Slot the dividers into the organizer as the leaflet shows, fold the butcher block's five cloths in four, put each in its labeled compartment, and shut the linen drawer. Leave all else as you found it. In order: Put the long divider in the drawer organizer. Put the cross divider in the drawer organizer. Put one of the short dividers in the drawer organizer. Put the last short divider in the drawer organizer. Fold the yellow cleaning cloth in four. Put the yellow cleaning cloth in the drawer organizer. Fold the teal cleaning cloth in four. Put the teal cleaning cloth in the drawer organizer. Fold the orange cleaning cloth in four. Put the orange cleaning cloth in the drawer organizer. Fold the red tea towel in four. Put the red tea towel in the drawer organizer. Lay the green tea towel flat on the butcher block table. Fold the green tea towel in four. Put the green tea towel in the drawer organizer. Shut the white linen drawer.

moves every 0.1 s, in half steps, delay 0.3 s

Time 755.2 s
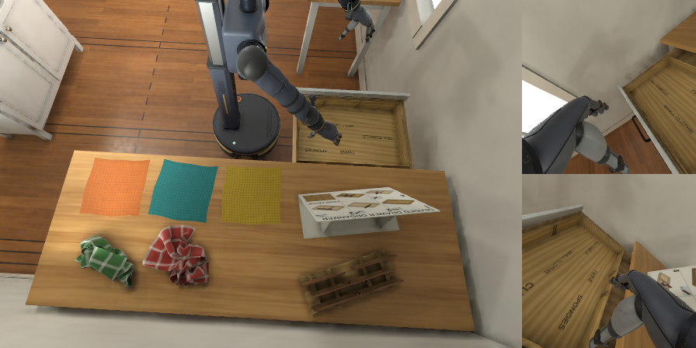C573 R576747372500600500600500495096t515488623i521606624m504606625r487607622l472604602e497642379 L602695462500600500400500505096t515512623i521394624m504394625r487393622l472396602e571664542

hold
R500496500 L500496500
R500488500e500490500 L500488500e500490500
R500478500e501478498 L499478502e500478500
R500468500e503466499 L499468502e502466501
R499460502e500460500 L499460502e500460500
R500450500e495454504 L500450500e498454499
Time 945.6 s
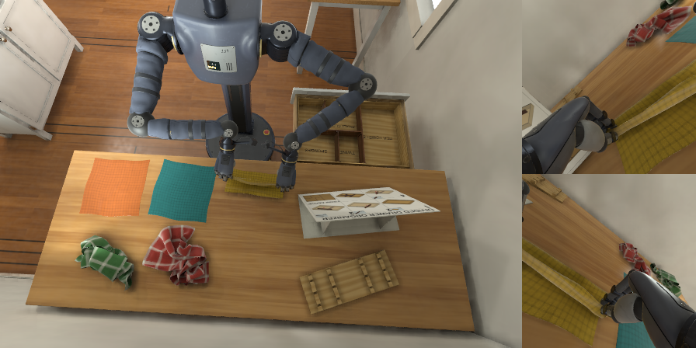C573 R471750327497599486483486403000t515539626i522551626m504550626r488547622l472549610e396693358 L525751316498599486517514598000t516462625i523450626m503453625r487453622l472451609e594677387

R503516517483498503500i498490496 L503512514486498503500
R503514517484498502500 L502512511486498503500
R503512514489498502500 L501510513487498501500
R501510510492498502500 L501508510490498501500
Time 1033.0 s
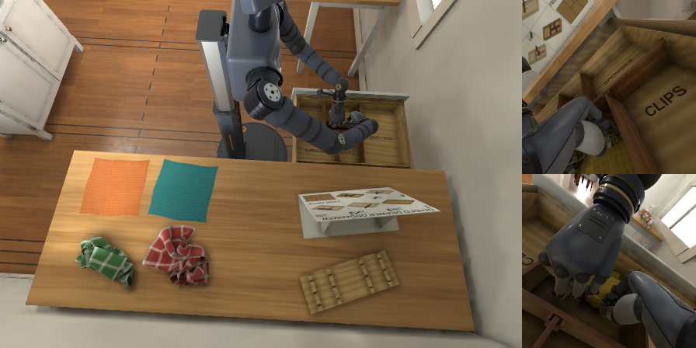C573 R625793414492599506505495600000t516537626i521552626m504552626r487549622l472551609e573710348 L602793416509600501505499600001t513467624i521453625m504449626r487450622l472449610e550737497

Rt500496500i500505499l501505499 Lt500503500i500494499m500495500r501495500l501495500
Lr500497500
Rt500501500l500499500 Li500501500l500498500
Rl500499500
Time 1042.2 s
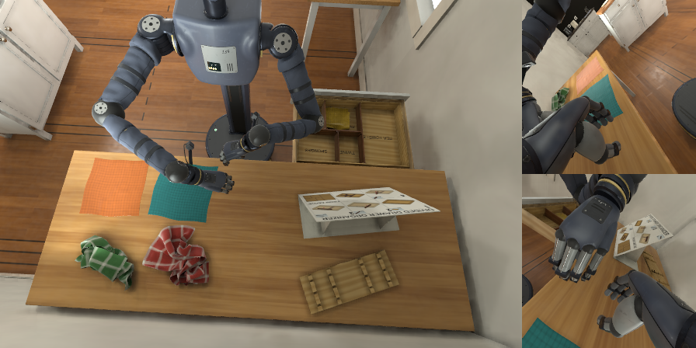C573 R462732315505600507599495490037t515521625i521573626m504574626r487574621l473576609e372677360 L477732341501600492600499498038t515479624i521427626m504427625r487426622l473425609e558722377

R408506504501524503500e432484548 L482508476502474501500
R404504503499524504500e434484552 L482508476502472501500
R404504503499526504500 L480506479501472503500
R408504504499526504500 L480506479501472503500
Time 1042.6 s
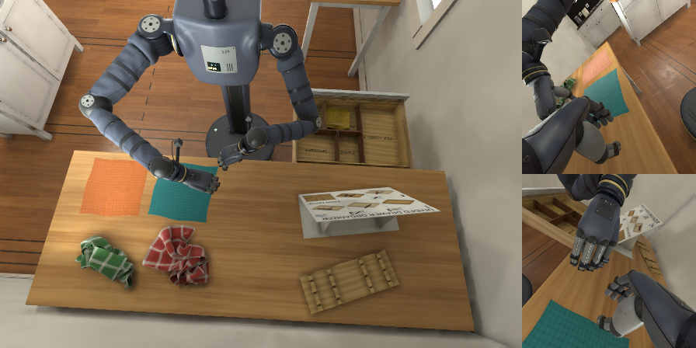C573 R446733316505600506597497476037t515521625i521573626m504574626r487574621l473576609e359675368 L474733337501600494599500514038t515479624i521427626m504427625r487426622l473425609e555724377

R418506503498526503500 L480506479502472501500
R428506502499528502500 L479506481500472500500
R446506502499530502500 L481506482499472502500
R459508504501532503500 L481506482499472502500
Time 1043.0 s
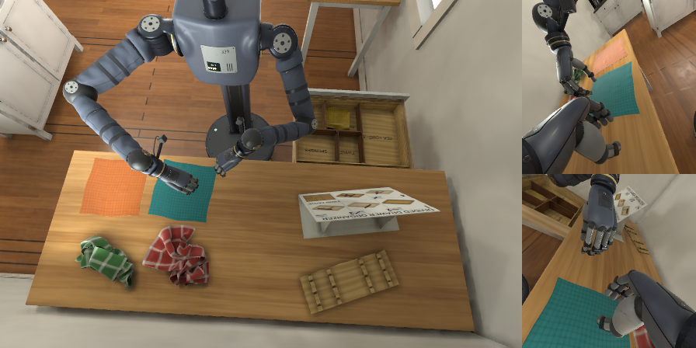C573 R428734316503600505592499460037t515521625i521573626m504574626r487574621l473576609e349673377 L470735332501600495595501532038t515479624i521427626m504427625r487426622l473425609e551725377

R469508503499532502500e480484525 L482506481499472502500
R473506501499532502500e485488522 L480506479499472502500
R473506501499534502500e484492523 L479506481501472503500
R472508503499534502500 L479506481500472500500
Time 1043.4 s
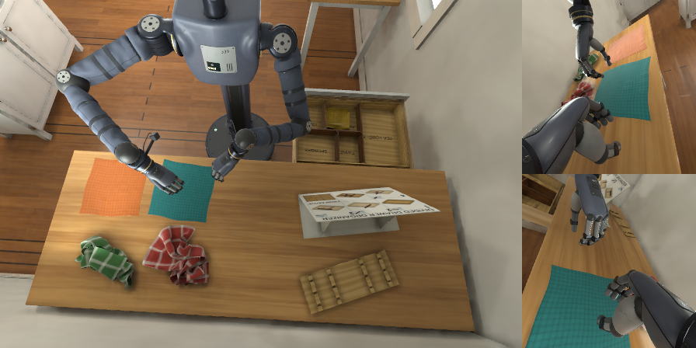C573 R415735317503600504581500441037t515521625i521573626m504574626r487574621l473576609e342672386 L465736328501600496586501551038t515479624i521427626m504427625r487426622l473425609e546727376

R472508503499534502500 L481508482500472500500
R473506501497534501500 L479504481499474502500
R473508504497534501500 L481506482501472503500
R473508504499532502500 L481506482501472503500e474494492
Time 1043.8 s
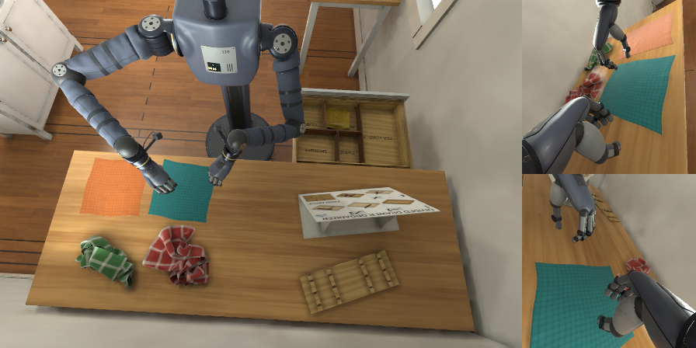C573 R409737317503600502564500423037t515521625i521573626m504574626r487574621l473576609e339670391 L461738324501600497573502568038t515479624i521427626m504427625r487426622l473425609e540729375

R472506503499532502500 L479506481500472500500e482486483
R472508503499534502500 L480506479500472500500e477488484
R472508503499534502500 L480508479499472502500
R473506501499534502500 L479506481499474502500
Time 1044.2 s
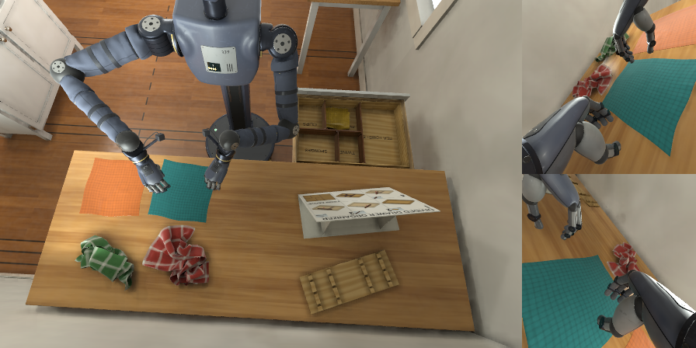C573 R403738317502600500543499410037t515521625i521573626m504574626r487574621l473576609e336671395 L457739320500600497557502582038t515479624i521427626m504427625r487426622l473425609e533730374

R473508504499534502500 L478508483500474500500
R473510504499532502500 L478510483500474500500
R477512502499526502500 L480512484499480502500
R480512501500520500500 L482512488499486502500
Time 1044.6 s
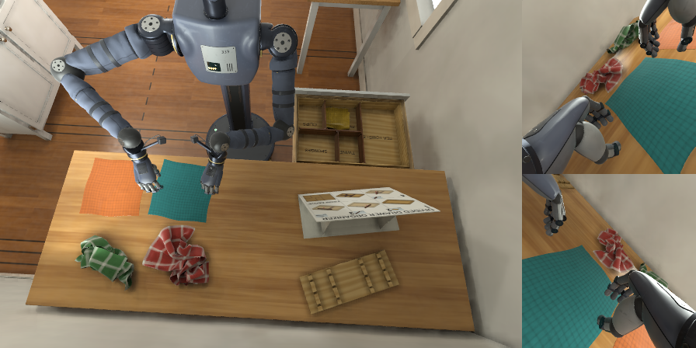C573 R397740318501600498519498402037t515521625i521573626m504574626r487574621l473576609e335672397 L452741316500600497540503592038t515479624i521427626m504427625r487426622l473425609e527729372

R484514502500514500500 L482514491500490500500
R489516502500510500500 L483516493
R490518501 L484516494
R493520500 L486514496
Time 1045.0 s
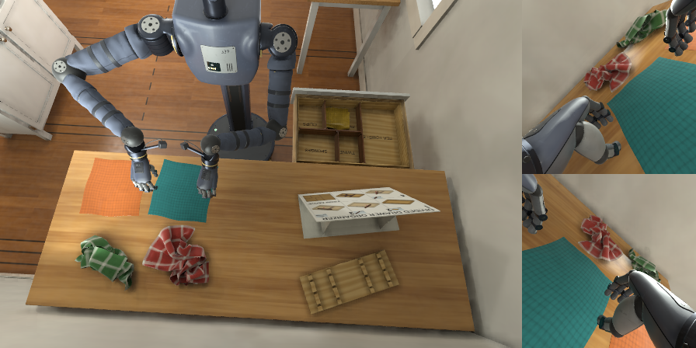C573 R392742318500600498499498400037t515521625i521573626m504574626r487574621l473576609e335674398 L448743312499600497525503597038t515479624i521427626m504427625r487426622l473425609e520728372

R496514502 L492508497
hold
hold
hold
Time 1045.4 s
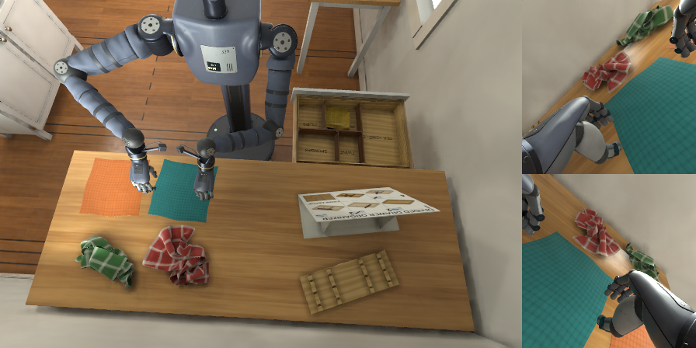C573 R390746318500600498494498400037t515521625i521573626m504574626r487574621l473576609e335676398 L444746311500600497523503597038t515479624i521427626m504427625r487426622l473425609e516728372

hold
R499508497 L501510498
R499518494 L501518496
R499526494 L501526496
R499530494 L501528496
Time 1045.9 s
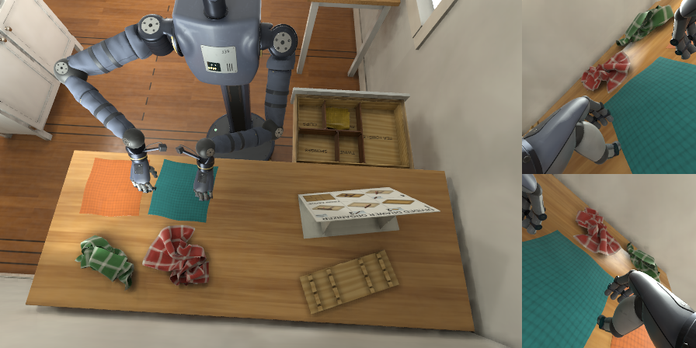C573 R390747318500600498495498400037t515521625i521573626m504574626r487574621l473576609e335676399 L444747311500600497523503597038t515479624i521427626m504427625r487426622l473425609e516728372

R499530494 L501530496
R501528496 L501530496
R501526498e508506488 L501528496
R501522498 L501522498
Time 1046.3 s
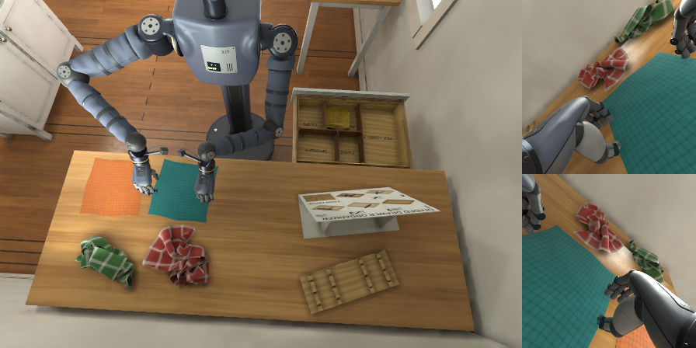C573 R389753317500600498495498400037t515521625i521573626m504574626r487574621l473576609e336679397 L444753310500600497523503597038t515479624i521427626m504427625r487426622l473425609e517730374

R500516500 L502516501
R500514500 L502514501
R500510500 L500510500
R500508500 L500508500
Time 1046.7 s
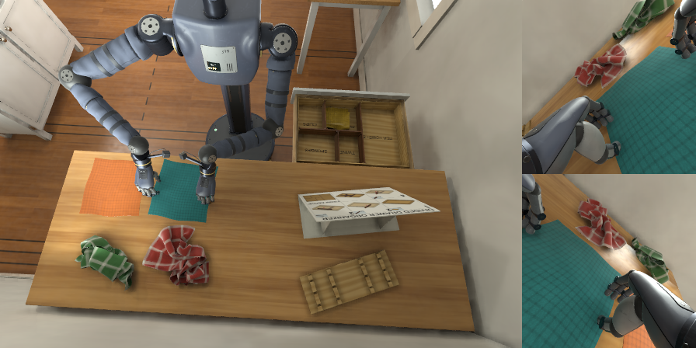C573 R389758317500600498495498400037t515521625i521573626m504574626r487574621l473576609e337679395 L444758309500600497523503597038t515479624i521427626m504427625r487426622l473425609e517731375

R500504500
hold
hold
Rt500505500i500495500m500495500r500496500l500495500 Lt500496501i500506500m500504500r500504500l500504500
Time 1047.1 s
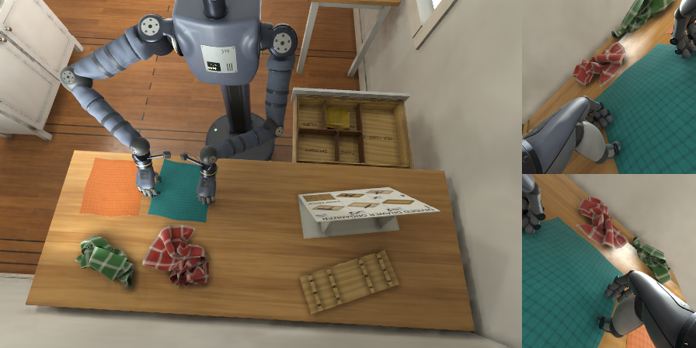C573 R389760317500600498495498400037t515521624i521573626m504574626r487574621l473576609e337681395 L444759309500600497523503597038t515479624i521427626m504427625r487426622l473425609e517731376

Rt500506500i500494500m500494500l500494500 Lt500495501m500505500r500505500l500505500
Ri500494500m500494500r500495500 Lt500495500i500507500m500505500r500505500l500505500
Rt500506500i500494500m500494500r500496500l500495500 Lt501493500i500507500m500505500r500505500l500505500
Ri500494500m500494500r500496500l500495500 Lt501493500i500507500m500505500r500505500l500505500
Rt501505500i500494500m500494500r500496500l500495500 Li500507500m500505500r500505500l500505500
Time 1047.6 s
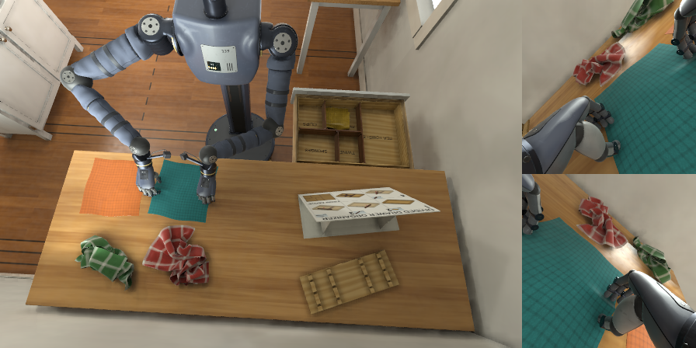C573 R389760317500600498495498400029t515524625i521568626m504569626r487570621l473571609e337681395 L444759309500600497523503597031t514477625i521432626m504431625r487430622l473428609e517731376

Rt501505500i500494500m500494500r500496500l500495500 Lt500494500i500507500m500505500r500505500l500505500
Rt501505500i500494500m500494500r500496500l500496500 Lt500493500i500507500m500505500r500505500l500505500
Rt500506500i500494500m500494500r500496500l500496500 Lt500493499i500507499m500505500r500505500l500505500
Rt500506500i500494500m500494500r500496500l500496500 Lt500493499i500508499m500505500r500505500l500505500
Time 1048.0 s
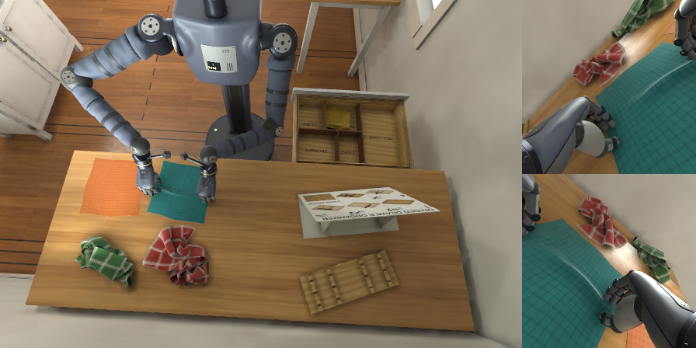C573 R389760317500600498495498400018t515529625i521561626m504562626r487566621l473566609e337681395 L444759309500600497523503597017t515471625i521440626m504436625r487436622l473434609e517731376

Rt500506499i500493499m500494499r500496500l500496500 Lt500493499i500507499m500505500r500505500l500505500
Rt500506499i500493499m500494499r500495500l500496500 Lm500506500r500505500l500505500
Rt500506500i500494499m500494500r500495500l500496500 Lt500495500i500504499m500506500r500505500l500505500
Rt500501500i500494499m500494500r500495500l500496500 Lt500495500m500506500r500505500l500505500
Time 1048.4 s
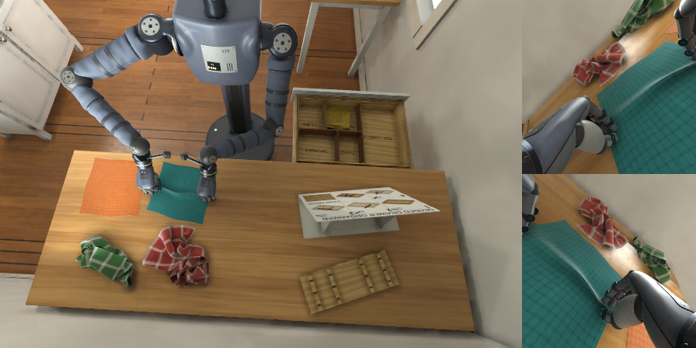C573 R390760317500600498495498400005t515535625i521554626m504555626r487561621l473560609e337681395 L444759309500600497523503597003t515463624i521449626m504442626r487442622l473441609e517731376

Rt500505499i499496499m500498499r500491500l500492500 Lt501493499m500506499r500505500l500505500
Rt501512496i499492497m500496497r500492500 Lt501492499m500506499r500505500l500505500
Rt501516495i498491496m500496497 L500504500m500502499
Ri499492497l500498500 Lt501492497i499504498m500503498
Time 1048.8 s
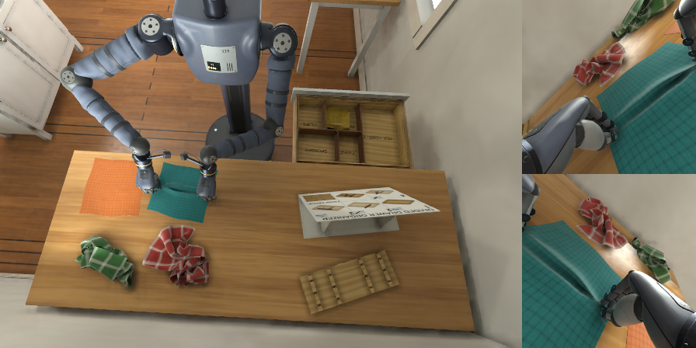C573 R390759316500600497495497400001t515534626i522551626m504550626r487553622l473554609e337681395 L444759309500600497523503597000t514461626i521451625m504448626r487449622l472448609e517731376

Lt501487495i499507497m501504497
Lt502486495i499508497
hold
hold
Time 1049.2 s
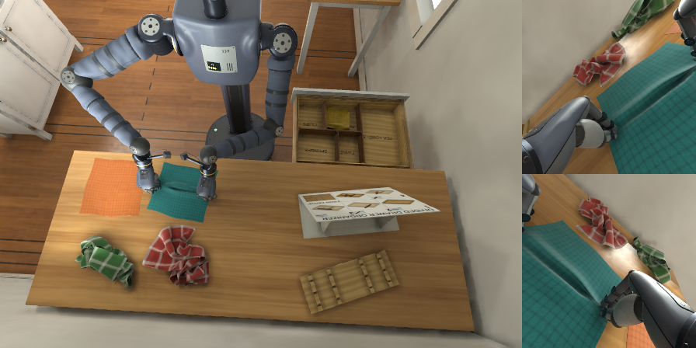C573 R390759316500600497495497400000t515535625i521549625m503550625r487547621l473549609e337681395 L444759309500600497523503597000t514460626i521452625m504450626r487453622l472451609e517731376

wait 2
L501494498503500499500
L501488498506500499500
L498488499504500501500
Lm500503499
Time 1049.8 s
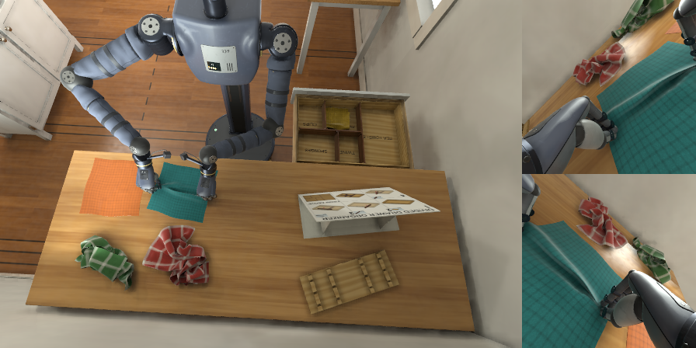C573 R390759317500600497495497400000t515535625i521549625m503550625r487547621l473549609e337681395 L444759309500600497523503597000t514459625i522452625m505452625r487453622l472451609e517731376

hold
hold
Lt501497499i499498500m500498500r500496500l500496500
L498498499t501498499
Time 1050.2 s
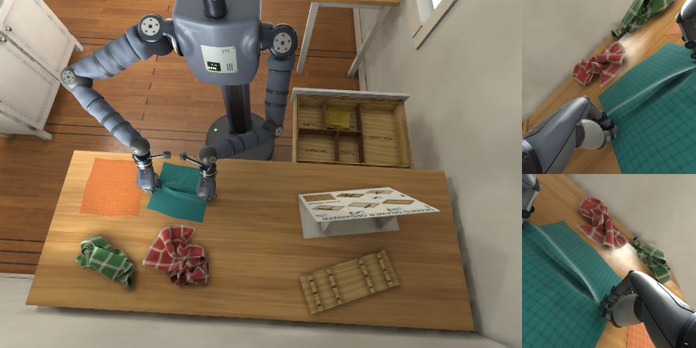C573 R390759316500600497495497400000t515535625i521549625m503550625r487547621l473549609e337681395 L444758309500600500523500597000t514459625i522452625m504452625r487453622l472451609e516731375

L498492499t501503500i500490502m499493501r500492500l498493501
L499484497t501512500i501485502m499485502r500484501l499484501
L499484494t501519500i501478501m500483501r500480501l499480500
L496488492t501517499i500486498m500483499r500486500l501482499
L497494491i499488498r500491499
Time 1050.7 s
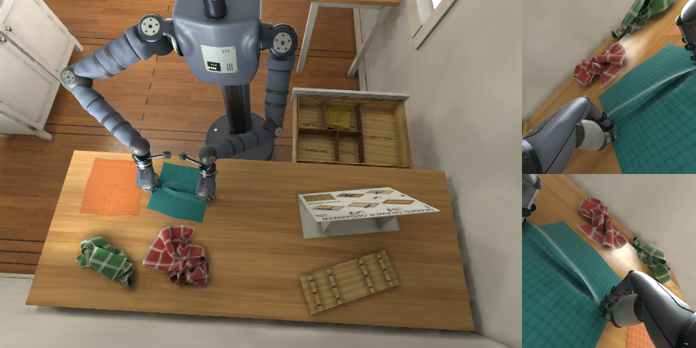C573 R390759316500600497495497400000t515535625i521549625m503550625r487547621l473549609e337681395 L444757309500600500523500597000t514461625i521449626m504447625r487447622l472445610e516730374

L496496488r500495499
L497500486t500501500m500498500
L499502487
L499506490
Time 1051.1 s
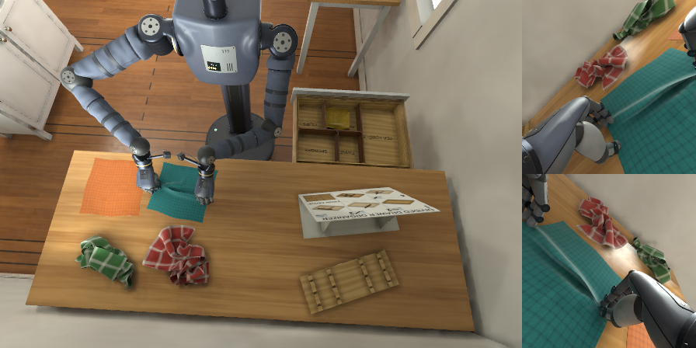C573 R390759316500600497495497400000t515535625i521549625m503550625r487547621l473549609e337681395 L443754308500600500523500597035t515479624i521429625m504428625r487429622l472425609e515729373

L500508493
L498510496
L498512499
L500516500
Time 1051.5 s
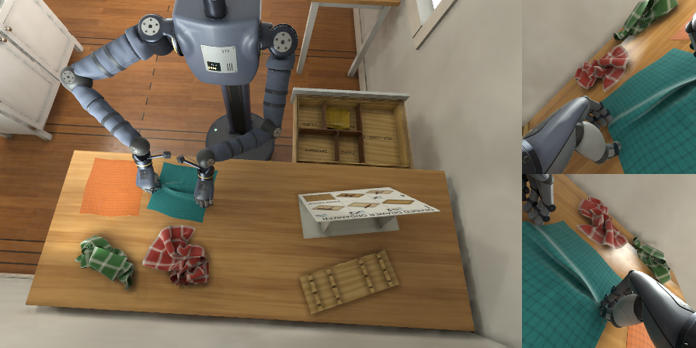C573 R390759316500600497495497400000t515535625i521549625m503550625r487547621l473549609e337681395 L443755305500600500523500597038t515480624i521427625m504427625r487426622l472424609e514728372

L500518500
L500516500e506500499
L500512500
L501508498
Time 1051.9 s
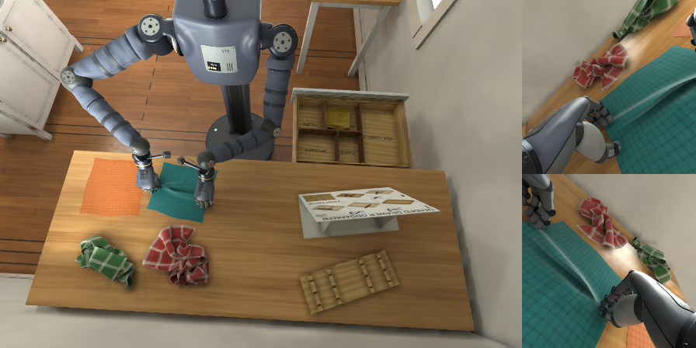C573 R390759316500600497495497400000t515535625i521549625m503550625r487547621l473549609e337681395 L443758305500600500523500597038t515480624i521427625m504427625r487426622l472424609e514729373

L500506500
hold
hold
Lt500495500i500504500m500504500r500505500l500505500
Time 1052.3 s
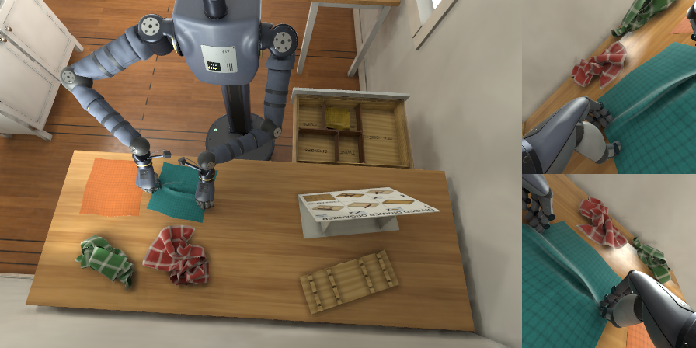C573 R390759317500600497495497400000t515535625i521549625m503550625r487547621l473549609e337681395 L443760305500600500523500597038t515480624i521427625m504427625r487426622l472424609e515729373

hold
Lt500495500i500504500m500504500r500505500l500505500
Lt500495500i500504500m500504500r500505500l500505500
Li500504500m500504500r500505500l500505500
Lt500496500i500504500m500504500r500505500l500505500
Lt500495500i500504500m500504500r500505500l500506500
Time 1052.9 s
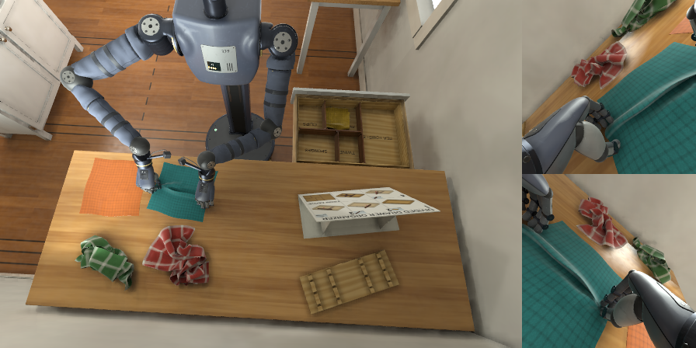C573 R390759317500600497495497400000t515535625i521549625m503550625r487547621l473549609e337681395 L443760305500600500523500597030t515476624i521430625m504431625r487431621l472429609e515729373

Lt500495500i500504500m500504500r500505500l500506500
Lt500495500i500504500m500504500r500505500l501506500
Lt500495500i500505500m500504500r500505500l501506500
Lt500495500i500505500m500504500r500505500l500506500
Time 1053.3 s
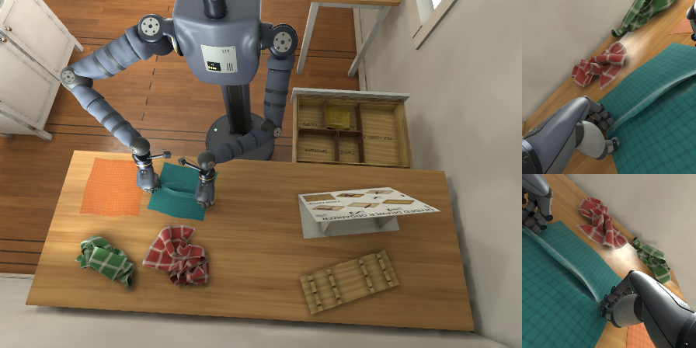C573 R390759317500600497495497400000t515535625i521549625m503550625r487547621l473549609e337681395 L443760305500600500523500597022t515472625i521435625m504436625r487437622l472435609e515729373

Lt500494500i500505500m500504500r500505500l500505500
Lt500494500i500505500m500504501r500505500l500505500
Lt500493499i500506499m500505500r500505500l500506500
Lt500496499i500507499m500505500r500505500
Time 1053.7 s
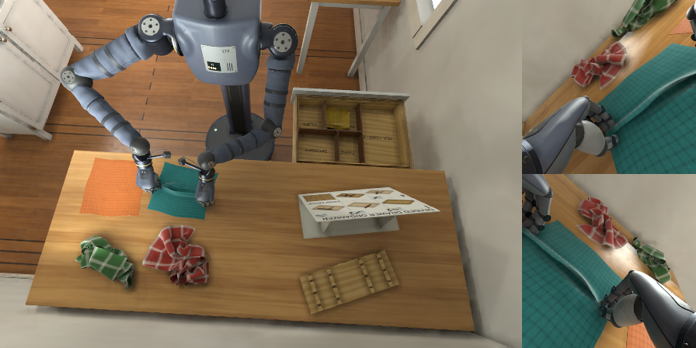C573 R390759317500600497495497400000t515535625i521549625m503550625r487547621l473549609e337681395 L443760305500600500523500597012t515467625i521440625m504441625r487443622l473443609e515729373

Li500507500m500506500r500505500
Li500502500m500506500
Li500501499m500507499
L502508501t500492498i500507497m500503498
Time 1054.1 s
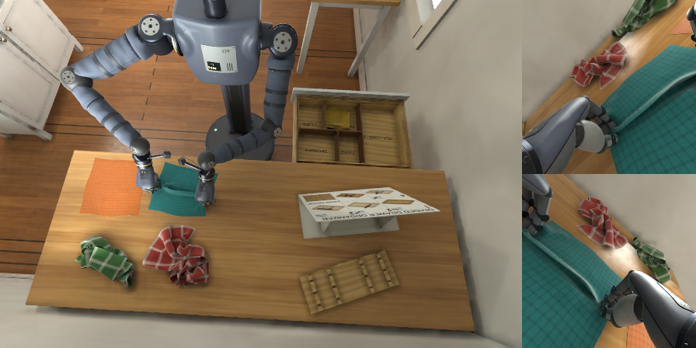C573 R390759317500600497495497400000t515535625i521549625m503550625r487547621l473549609e337681395 L443759305500600500523500597007t515466626i521442626m504445626r487449622l472450610e515729373

Lt500488497i500508497m501502498
Lt501484495i500507497m501502498
Lt501485496
hold
